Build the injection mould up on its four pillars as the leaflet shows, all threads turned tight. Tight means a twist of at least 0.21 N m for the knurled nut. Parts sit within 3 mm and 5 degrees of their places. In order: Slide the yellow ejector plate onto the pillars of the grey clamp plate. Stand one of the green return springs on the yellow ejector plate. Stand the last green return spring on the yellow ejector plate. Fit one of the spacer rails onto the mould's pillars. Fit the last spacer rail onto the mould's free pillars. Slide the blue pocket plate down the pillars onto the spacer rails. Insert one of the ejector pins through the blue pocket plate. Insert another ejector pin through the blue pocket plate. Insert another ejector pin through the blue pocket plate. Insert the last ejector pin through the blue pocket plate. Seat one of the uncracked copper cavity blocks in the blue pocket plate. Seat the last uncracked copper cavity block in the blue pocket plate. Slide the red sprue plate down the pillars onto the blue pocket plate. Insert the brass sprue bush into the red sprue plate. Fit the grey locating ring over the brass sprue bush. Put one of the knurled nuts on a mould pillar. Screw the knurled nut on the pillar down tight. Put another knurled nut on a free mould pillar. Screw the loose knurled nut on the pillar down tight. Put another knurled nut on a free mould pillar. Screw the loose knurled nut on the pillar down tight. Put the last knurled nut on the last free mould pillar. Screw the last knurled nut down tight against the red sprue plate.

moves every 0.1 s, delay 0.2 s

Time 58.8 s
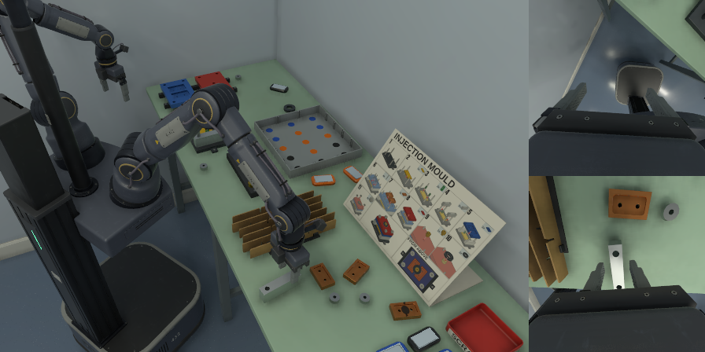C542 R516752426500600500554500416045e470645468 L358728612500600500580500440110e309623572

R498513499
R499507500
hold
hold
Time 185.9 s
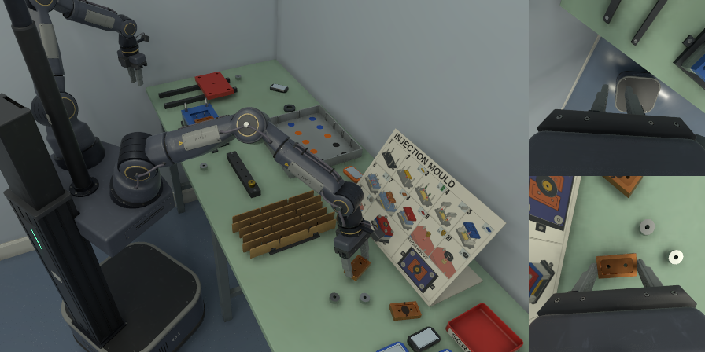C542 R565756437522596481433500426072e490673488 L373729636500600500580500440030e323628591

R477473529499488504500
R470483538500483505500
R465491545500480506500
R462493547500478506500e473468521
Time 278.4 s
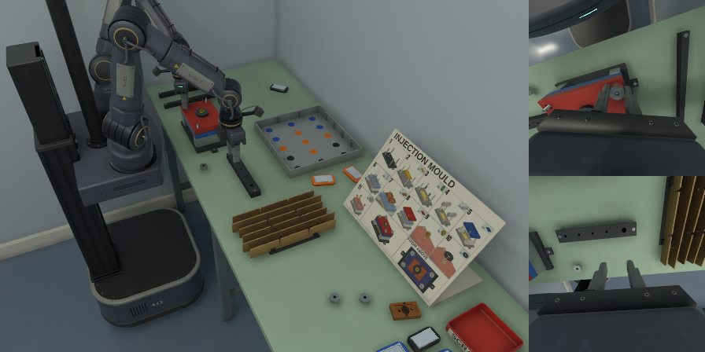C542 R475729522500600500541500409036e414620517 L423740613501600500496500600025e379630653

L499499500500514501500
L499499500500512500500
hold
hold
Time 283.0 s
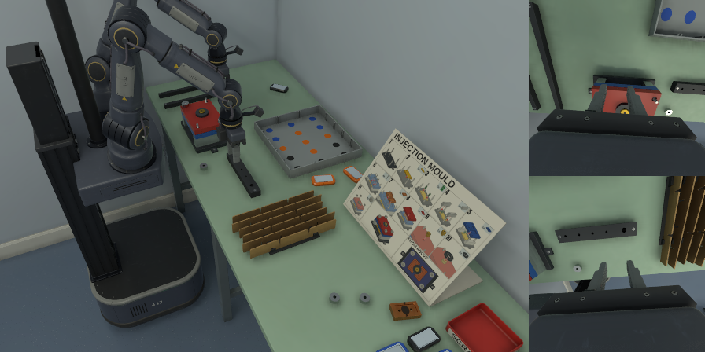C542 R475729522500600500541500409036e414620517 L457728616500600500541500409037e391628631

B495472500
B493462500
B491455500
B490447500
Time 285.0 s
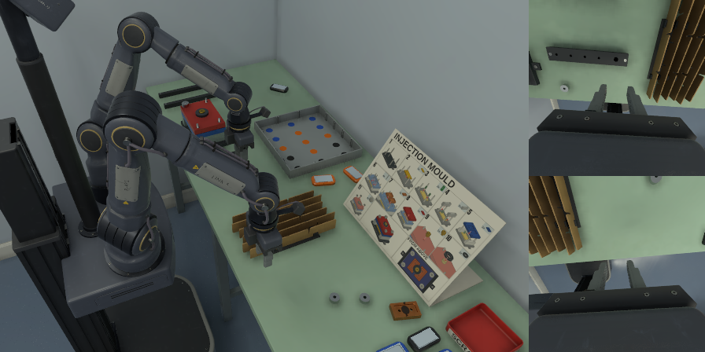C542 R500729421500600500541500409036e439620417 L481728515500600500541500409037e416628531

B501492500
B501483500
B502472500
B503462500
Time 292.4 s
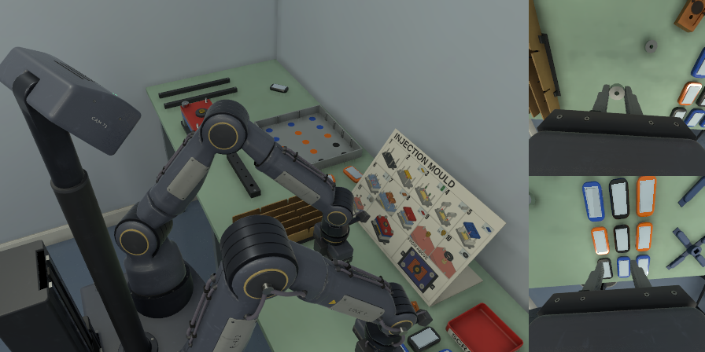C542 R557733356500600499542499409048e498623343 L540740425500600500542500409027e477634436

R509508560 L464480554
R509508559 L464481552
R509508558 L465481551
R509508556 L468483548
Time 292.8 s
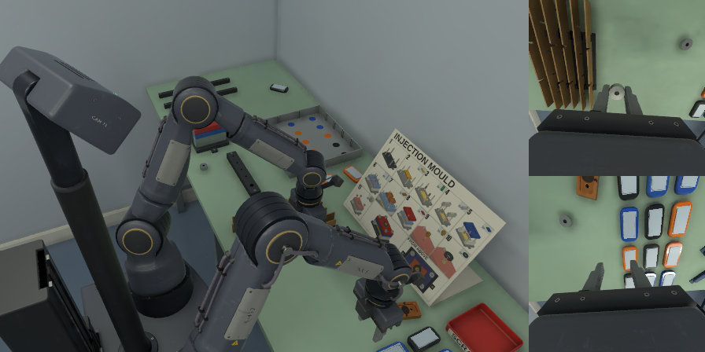C542 R561737381500600499542499409048e503630361 L526731448500600500542500409027e461628447

R508507550 L473487540
R507507542 L479492531
R505508528 L488502518
R504510518 L494510508
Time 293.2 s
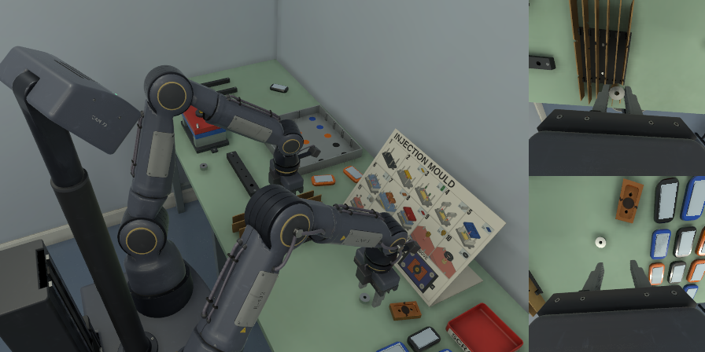C542 R565741405500600499542499409048e506640375 L513725468500600500542500409027e447625453

R502511509 L498510501
R500510503
R499506499
R500504499
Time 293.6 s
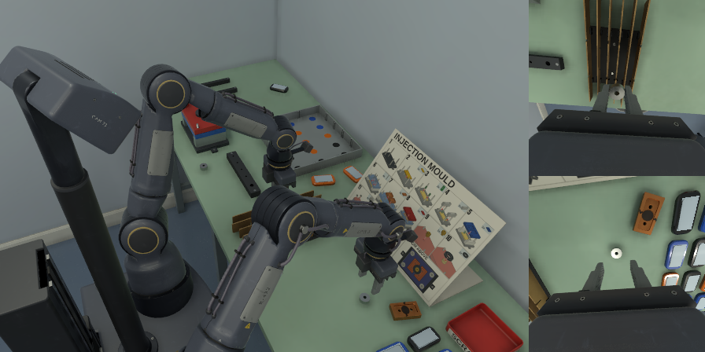C542 R567745414500600499542500409048e509646380 L510728473500600500542500409027e447626454

R500502499
hold
hold
hold
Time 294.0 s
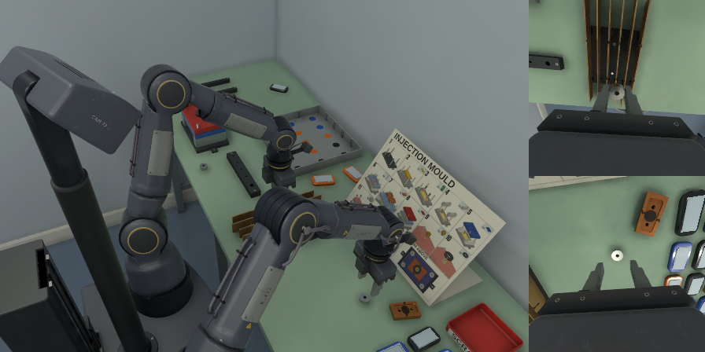C542 R567747414500600500542500409048e509647381 L510728473500600500542500409027e447626454

hold
hold
R500499498 L500499498
R500499497 L500499497
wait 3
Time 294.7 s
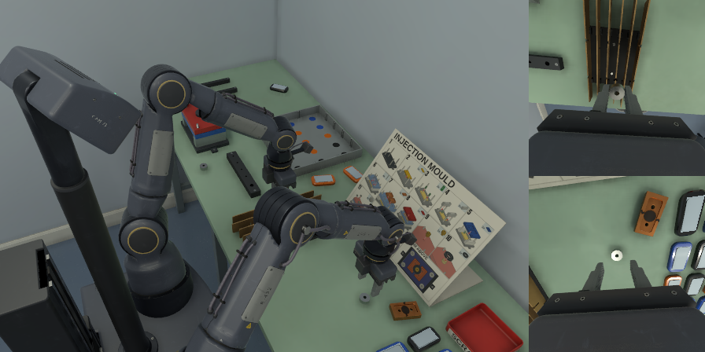C542 R567747414500600500542500409048e509646381 L510728473500600500542500409027e447626454

R499506499e500505505
R500514499
R500521499
R500524500
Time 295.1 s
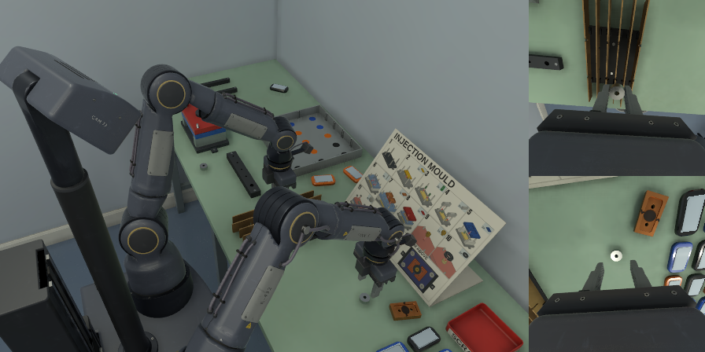C542 R567749414500600500542500409048e509647381 L510728472500600500542500409027e447626454

R499524499 L499499499
R499521499
R499517499
R500514499
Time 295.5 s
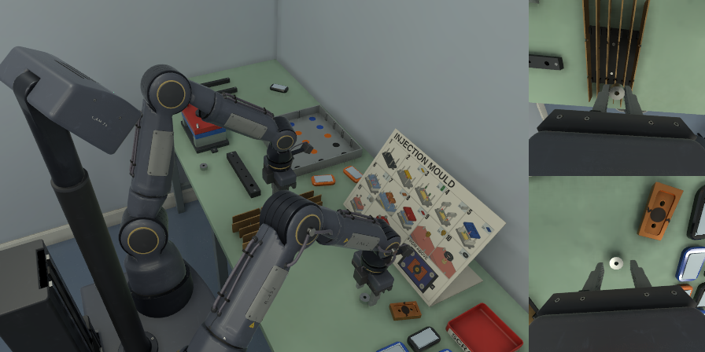C542 R567759414500600500542500409048e512652384 L510728473500600500542500409027e447626454

R500508499
hold
hold
R499499499500500500460
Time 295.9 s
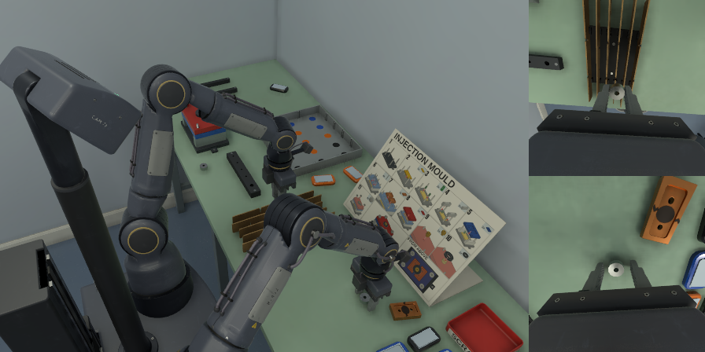C542 R567764414500600500542500409048e514655385 L510728473500600500542500409027e447626454

R500499499500500500460
R500500499500500500460
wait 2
R499499499500500500465
hold
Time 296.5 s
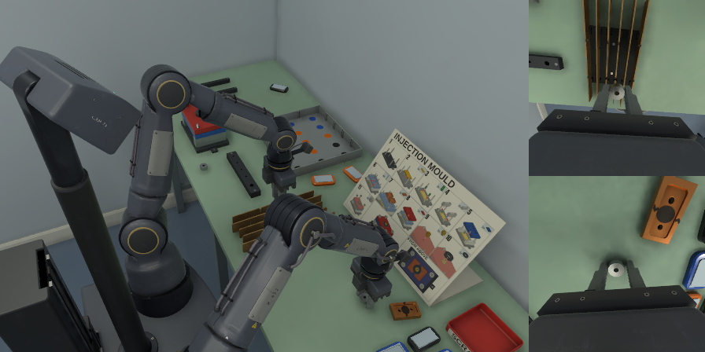C542 R567764414500600500542500409028e514655386 L510728473500600500542500409027e447626454

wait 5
R500491499
R500482499 L500499498
R499470499 L502498492
R499463496 L505497484
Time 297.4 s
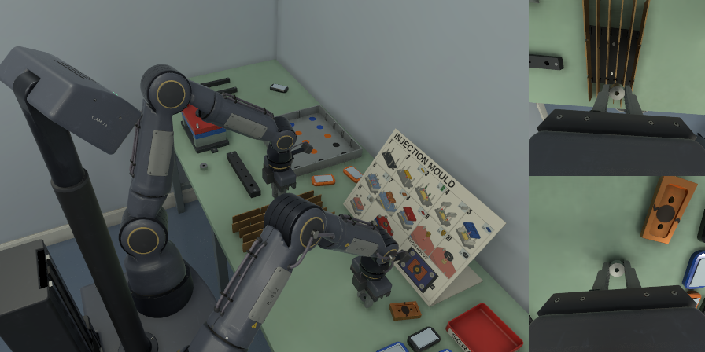C542 R567763414500600500542500409025e514654385 L510728473500600500542500409027e447626454

R498457488 L509496473
R496458477e487473480 L513495464
R494463462e487470474 L518494454
R492472451e489471469 L520493448
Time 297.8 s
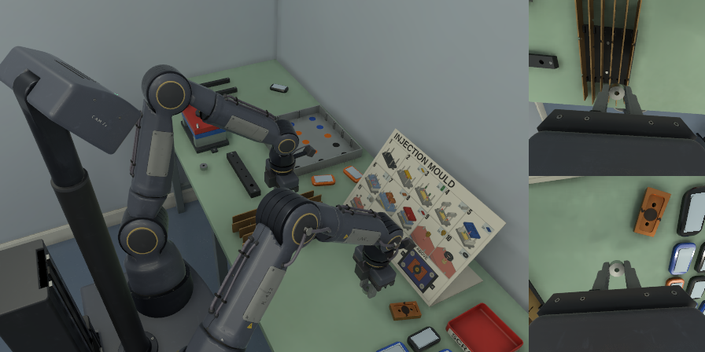C542 R567749412500600500542500409025e510646380 L512727467500600500542500409027e448625453

R492477444e490473465 L521493445
R492478443e489475463 L521493444
R491479443e489478461 L520493446
R491479443e488480461 L519494450
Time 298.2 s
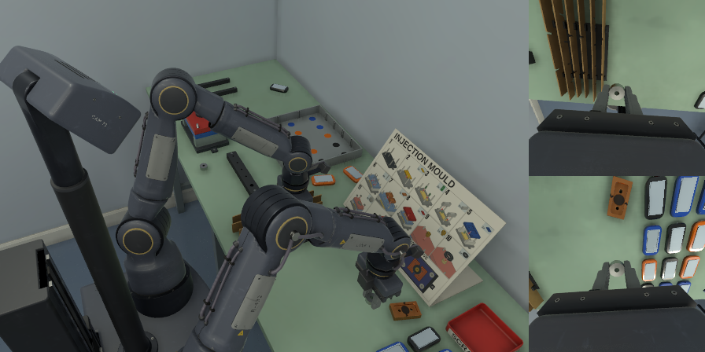C542 R564736394500600500542500409025e504634368 L520725447500600500542501409027e453625447

R492480447e488483463 L515498460
R492482452e489487466 L511502470
R493488462e492491473 L506508483
R495495472e496495482 L502512492
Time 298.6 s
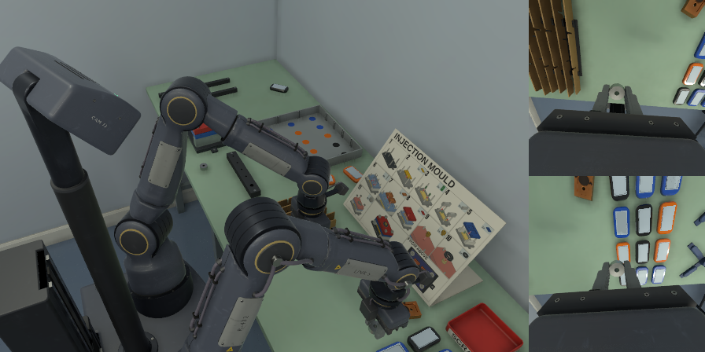C542 R561728371500600500542500409025e498625351 L528723426500600500542501409027e461626440

R497504482e501499493 L500509498
R498510491e505502501
R499508498500500500500e504502504 L499499501
hold
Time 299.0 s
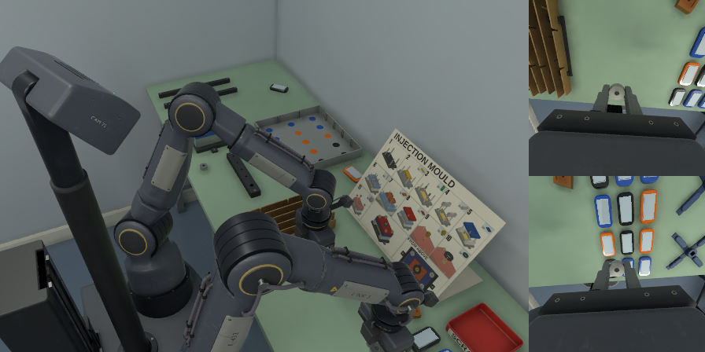C542 R558726358500600500542500409025e496622342 L529727421500600500542500409027e465627437

hold
R499499500
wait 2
R499499501
L498500501
hold
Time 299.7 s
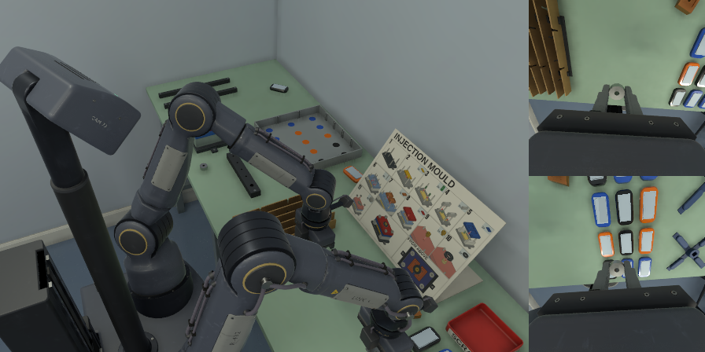C542 R558728358500600500542500409025e497623343 L529727421500600500542500409027e464627437

hold
hold
hold
B500503500
B500508500
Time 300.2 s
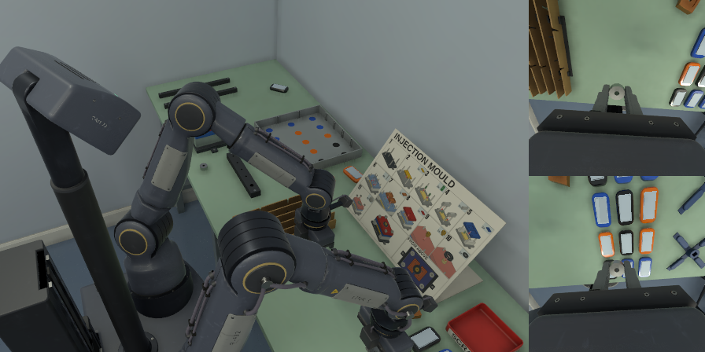C542 R558728358500600500542500409025e497623343 L529727422500600500542500409027e464627438

R498499501 B499514500
B499519500
R498499501 B499525500
B499531500
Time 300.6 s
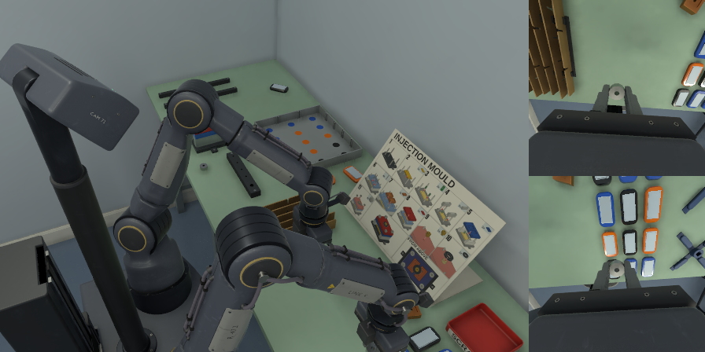C542 R557728361500600500542500409025e496623346 L528727425500600500542500409027e463627440

B499536500
B499541500
L499499500 B499546500
B498551500
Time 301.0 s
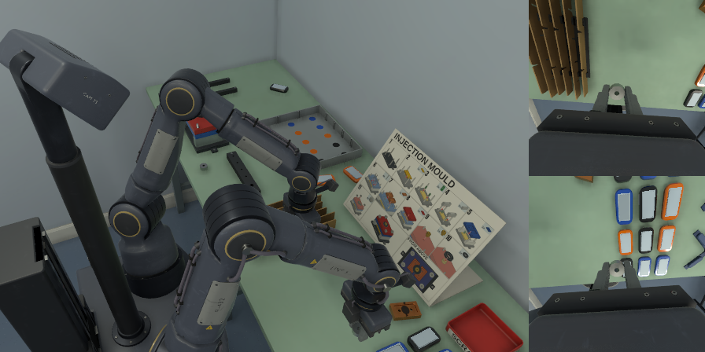C542 R551728373500600500542500409025e490623357 L521727437500600500542500409027e457627451

B498554500
B498559500
B498564500
B498565500
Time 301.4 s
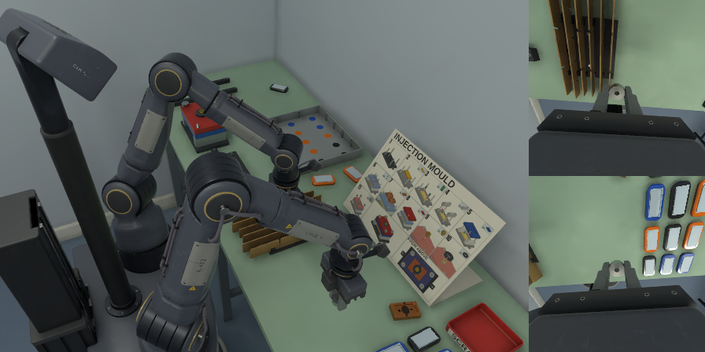C542 R541728393500600500542500409025e481623375 L512727456500600500542500409027e448627470

B498570500
B497571500
L499499500 B497574500
B497575500
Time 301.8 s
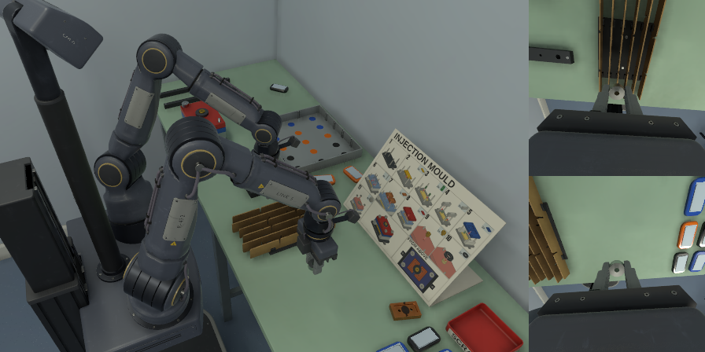C542 R529728418500600500542500409025e469623400 L500727482500600500542500409027e436627494

B498577500
B498578500
B497578501
B497578501
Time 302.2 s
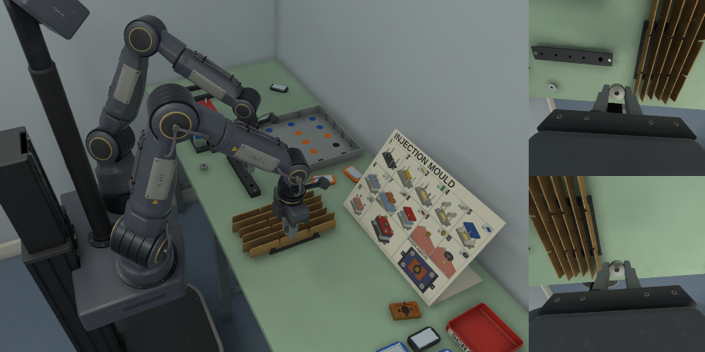C542 R515728446500600500542500409025e455623428 L486727510500600500542500409027e422627522

B497576500
B498575500
B498573500
B498571500
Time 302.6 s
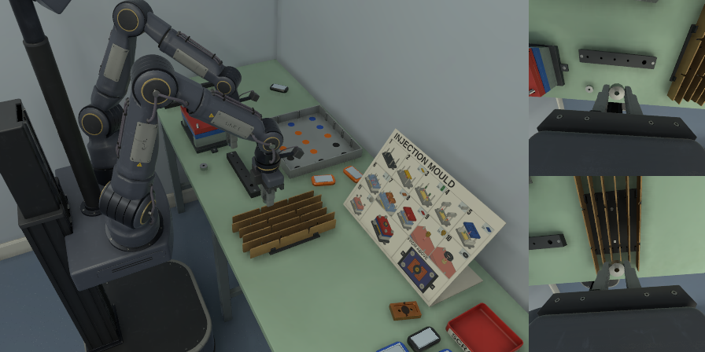C542 R500728476500600500542500409025e441623457 L471727539500600500542500409027e408627551

B497570500
B497566500
B498563500
B498559500
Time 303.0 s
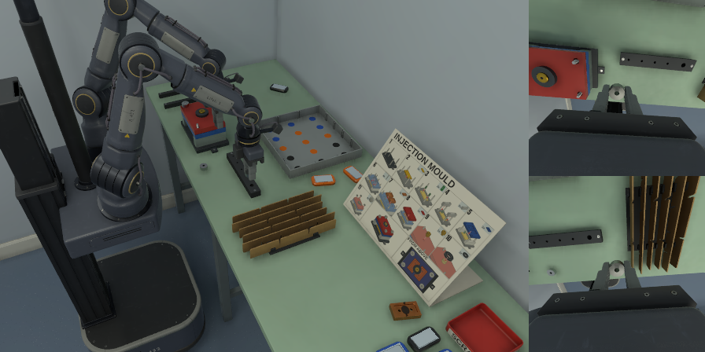C542 R487728503500600500542500409025e427623484 L458727566500600500542500409027e394627579

B498557500
B498553500
B499548500
B499543500
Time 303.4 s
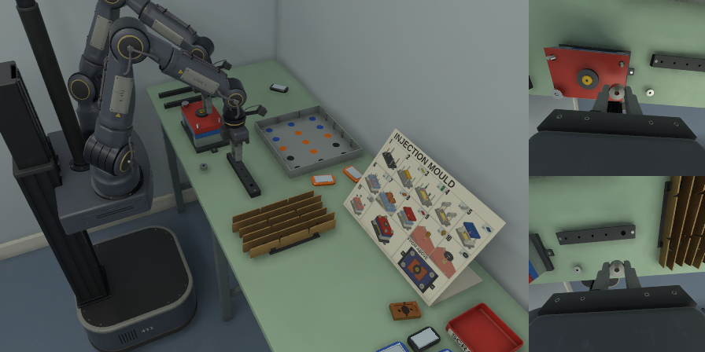C542 R476728524500600500542500409025e416623507 L447727588500600500542500409027e383627601

B499538500
B499533500
B499527500
B499521500
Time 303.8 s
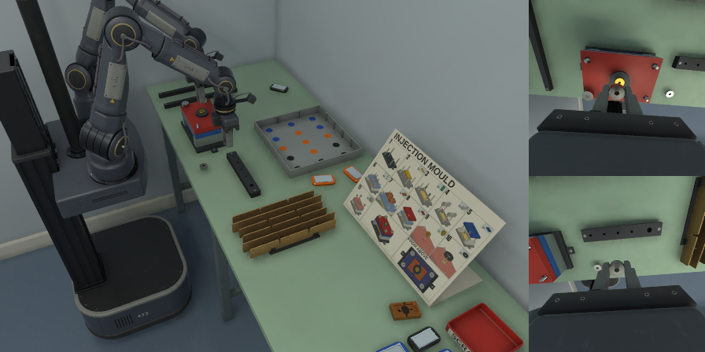C542 R468728540500600500542500409025e408623524 L439727604500600500542500409027e375627618

B499515500
B499510500
hold
hold
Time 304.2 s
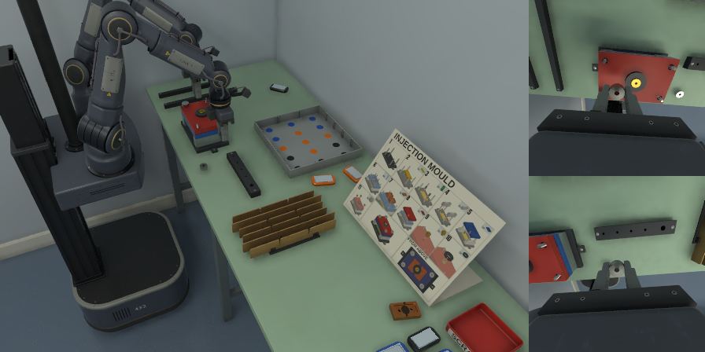C542 R464728548500600500542500409025e403623532 L435727611500600500542500409027e371627626

hold
hold
hold
R502498493 L499499496500495500500
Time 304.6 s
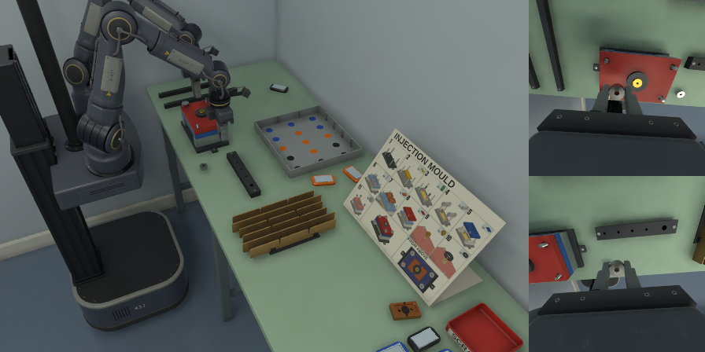C542 R464728548500600500542500409025e403623533 L435727611500600500542500409027e370627627

R506496485 L500499490500488500500
R511494474 L501498483500481500500
R514492467 L502498478500474500500
R517492461 L502498472500467500500
